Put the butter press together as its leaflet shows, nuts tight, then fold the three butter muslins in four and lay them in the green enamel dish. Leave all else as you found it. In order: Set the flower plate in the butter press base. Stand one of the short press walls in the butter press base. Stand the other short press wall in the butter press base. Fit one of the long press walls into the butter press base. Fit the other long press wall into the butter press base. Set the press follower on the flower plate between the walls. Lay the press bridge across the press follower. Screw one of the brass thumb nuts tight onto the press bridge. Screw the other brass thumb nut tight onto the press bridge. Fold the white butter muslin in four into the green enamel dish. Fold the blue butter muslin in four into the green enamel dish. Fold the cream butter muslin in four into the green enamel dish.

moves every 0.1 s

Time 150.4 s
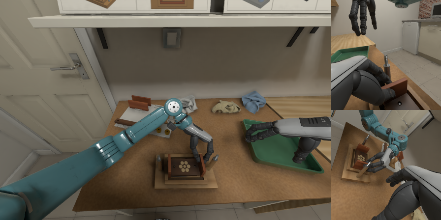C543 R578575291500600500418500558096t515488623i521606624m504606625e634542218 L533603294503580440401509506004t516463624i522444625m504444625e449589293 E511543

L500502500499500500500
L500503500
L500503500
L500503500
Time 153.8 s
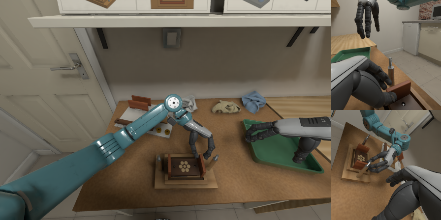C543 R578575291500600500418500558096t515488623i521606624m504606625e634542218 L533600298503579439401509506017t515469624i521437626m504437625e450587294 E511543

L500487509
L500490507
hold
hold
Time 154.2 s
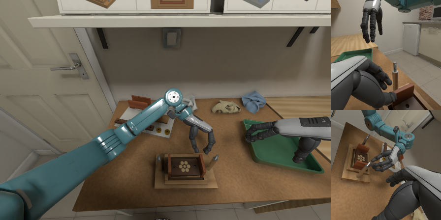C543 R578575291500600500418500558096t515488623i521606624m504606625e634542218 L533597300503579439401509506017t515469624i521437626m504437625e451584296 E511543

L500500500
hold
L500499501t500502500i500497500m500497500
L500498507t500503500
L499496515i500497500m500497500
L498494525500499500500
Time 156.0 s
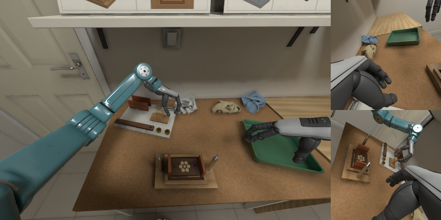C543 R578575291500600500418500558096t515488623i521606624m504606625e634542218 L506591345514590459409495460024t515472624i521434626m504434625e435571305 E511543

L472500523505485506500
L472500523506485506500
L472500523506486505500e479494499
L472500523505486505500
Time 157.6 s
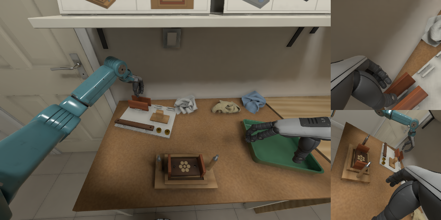C543 R578576291500600500418500558096t515488623i521606624m504606625e634542218 L459593387501600498474499404024t515472624i521434626m504434625e416564304 E511543

L496516522
L502516517501499501500
L502512512
L501507506
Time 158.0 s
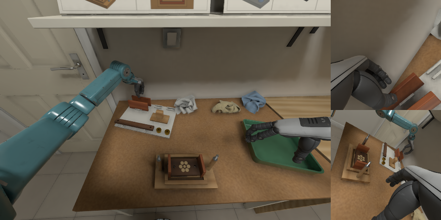C543 R578576291500600500418500558096t515488623i521606624m504606625e634542218 L459599394500600499476499403024t515472624i521434626m504434625e422563306 E511543

L501502502
hold
hold
hold
L500504500
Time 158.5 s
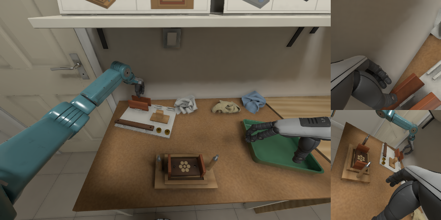C543 R578576291500600500418500558096t515488623i521606624m504606625e634542218 L460600394500600500476500403024t515472624i521434626m504434625e423563306 E511543

L500508500
L501513500
L500515500
L500513500
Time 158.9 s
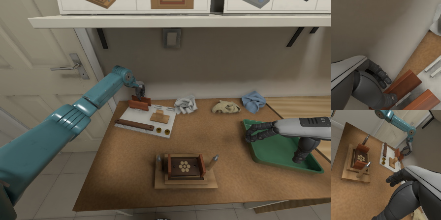C543 R578576291500600500418500558096t515488623i521606624m504606625e634542218 L460605394500600500476500403024t515472624i521434626m504434625e423565306 E511543

L500508500
L501504500
L500502500
hold
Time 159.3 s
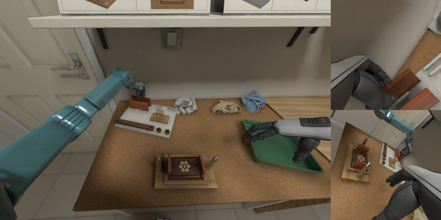C543 R578576291500600500418500558096t515488623i521606624m504606625e634542218 L460607394500600500476500403024t515472624i521434626m504434625e424566306 E511543

L500500500
Lt500496500i500504500m500503500
Lt500494500i500506500m500505500
Li500506500
Lt500495500i500507500m500505500
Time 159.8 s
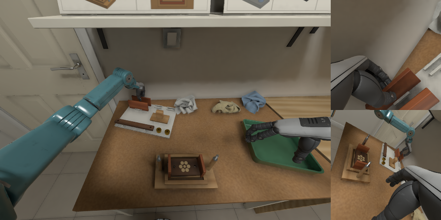C543 R578576291500600500418500558096t515488623i521606624m504606625e634542218 L460607394500600500476500403014t515468624i521439626m504438625e424566306 E511543

Lt500496500i500507500m500505500
Lt500496500i500507499m500505500
Lt500501500i500502499m500505500
Lm500505500
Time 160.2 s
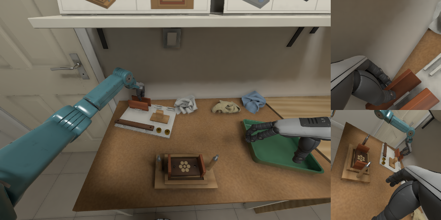C543 R578576291500600500418500558096t515488623i521606624m504606625e634542218 L460606394500600500476500403008t515466625i521444626m504443626e424566306 E511543

Lt500494498i500505498m500501499
Lt501484495i499510497m500502498
Lt502477492i499514495m500504497
Lt502477491i499515494m500506497
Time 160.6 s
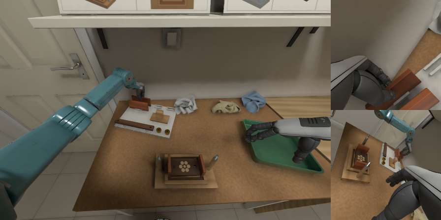C543 R578576291500600500418500558096t515488623i521606624m504606625e634542218 L460607394500600500476500403005t515465624i521445626m504444625e424566306 E511543

Lt503478492
Lm501506497
hold
hold
L500494500
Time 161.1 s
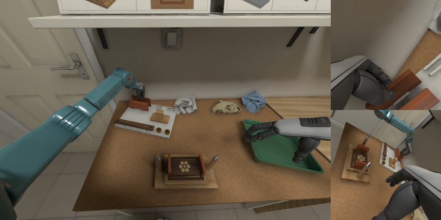C543 R578576291500600500418500558096t515488623i521606624m504606625e634542218 L460606394500600500476500403005t515464624i522445626m504444625e424566306 E511543

L500486500
L500476500
L500470500
L499465499
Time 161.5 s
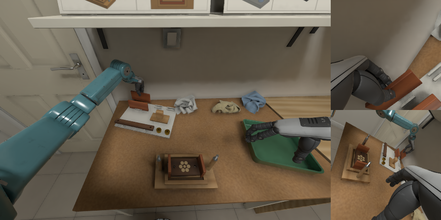C543 R578576291500600500418500558096t515488623i521606624m504606625e634542218 L460596394500600500476500403005t515464624i522445626m504444625e423563307 E511543

L499463497e494483503
L496471485
L494483473500500500500
L498493465500499499500
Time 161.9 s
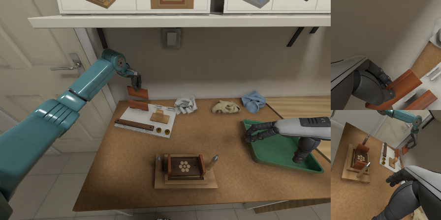C543 R578576291500600500418500558096t515488623i521606624m504606625e634542218 L458585386500600500476500403005t515464624i522445626m504444625e417560306 E511543

L506498463500498499500
L516501465499497500500
L523501468499497500500
L528501471499497500500
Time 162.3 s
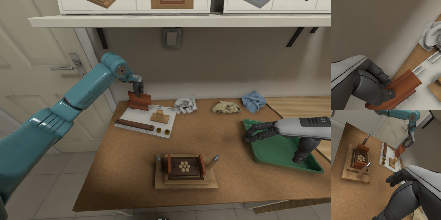C543 R578576291500600500418500558096t515488623i521606624m504606625e634542218 L466585372500600500480501402005t515464624i522445626m504444625e411565302 E511543

L530501473500497500500
L530501474500496500500
L530500474499496500500
L531500475499496500500t503479492i498516493e517502505
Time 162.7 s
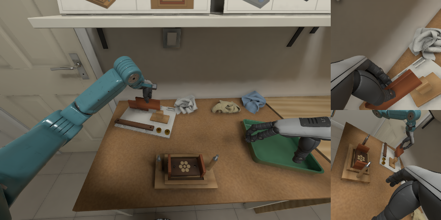C543 R578576291500600500418500558096t515488623i521606624m504606625e634542218 L478586361500600500486500401005t515464624i522445626m504444625e417568303 E511543

L531500475500497500500
L530500474500497500500
L530500474500496500500
L531500475499496500500
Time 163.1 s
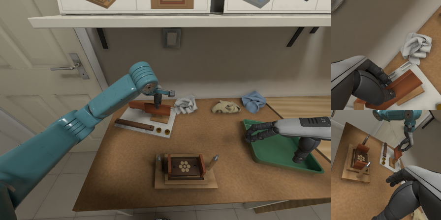C543 R578576291500600500418500558096t515488623i521606624m504606625e634542218 L492586350500600501491501400005t515464624i522446626m504444625e425570304 E511543

L531500475499497500500
L531500474500497500500
L530500474500496500500e526496504
L530500474500496500500e522488506
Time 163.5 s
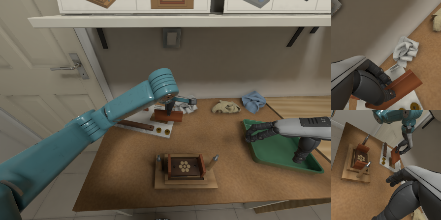C543 R578575291500600500418500558096t515488623i521606624m504606625e634542218 L505586339500600500497500400005t515464624i522446626m504444625e437570306 E511543

L528501473500497500500e521484506
L525504470499497500500e519485505
L522506468e517483506
L519507466500498500500e515480506
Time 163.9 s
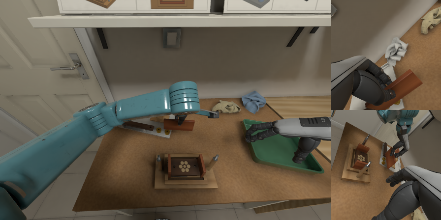C543 R578575291500600500418500558096t515488623i521606624m504606625e634542218 L515587326500600500500500400005t515464624i522446626m504444625e445563308 E511543

L515509465500498500500e514478505
L509511464e512481503
L505512464e511485502
L503511468e510488501
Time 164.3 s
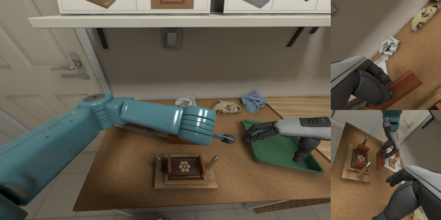C543 R578576291500600500418500558096t515488623i521606624m504606625e634542218 L519592311500600501502501400005t515464624i522446626m504444625e451556310 E511543

L502510474e510491500
L500508481e507494500
L500505487t504479492i497517492e506496500
L500503493e503497500
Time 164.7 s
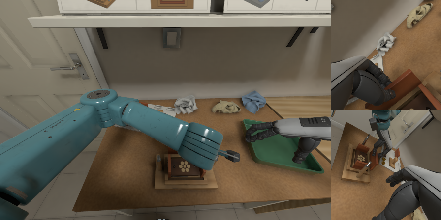C543 R578575291500600500418500558096t515488623i521606624m504606625e634542218 L519595303500600501502501400004t515464624i518445625m504444625e454553310 E511543

hold
Li503516493m500503499
hold
hold
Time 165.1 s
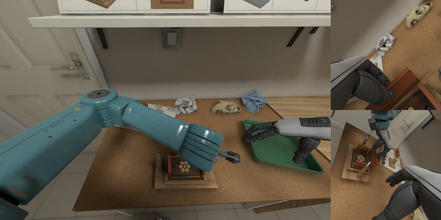C543 R578576291500600500418500558096t515488623i521606624m504606625e634542218 L519596303500600500502500400004t516464624i520445625m504445625e454552310 E511543

hold
L500500499500501499500e499493501
L500500499500502499500e497490502
L499500499500503499500e496490502
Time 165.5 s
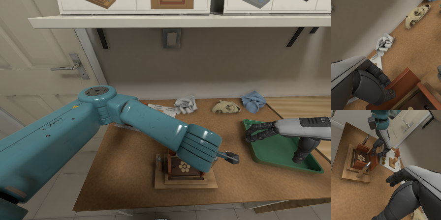C543 R578576291500600500418500558096t515488623i521606624m504606625e634542218 L519596303501600500500500400005t516464624i520445625m504444625e454550310 E511543

L499501499500504499500e495491502
L500501500500504498500e494491502
L500501499500504498500t503479492i500517492
L499501499500504499500e494492502
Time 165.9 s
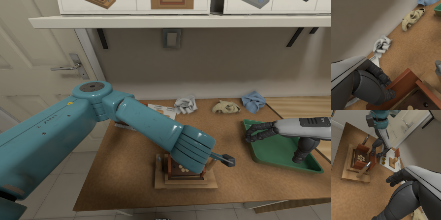C543 R578576291500600500418500558096t515488623i521606624m504606625e634542218 L519597302504600500494500400005t516464624i523446625m504444625e451547311 E511543

L499501499499505499500e494493502
L499502499499505499500
L500503498500504499500i495515493m500507497
L500503497500503499500
